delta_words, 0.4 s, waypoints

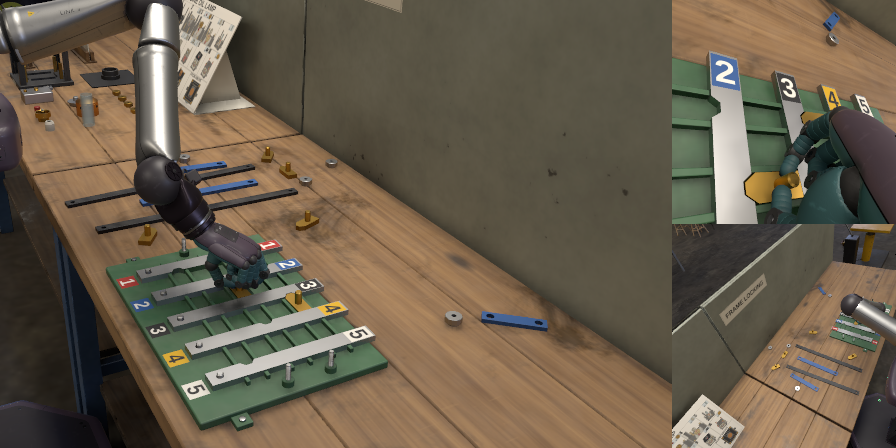R -129 680 1080, 4 100 0, 100 -4 -4, 2, tips 18 34 106, 19 57 108, 7 45 63, -10 42 56, -22 42 51. Base. Camera 702, 2 45 89, 100 -5 0

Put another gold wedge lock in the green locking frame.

R right 0 open 7t500494502i499507500m500500501r500500500l500500500 B500500500
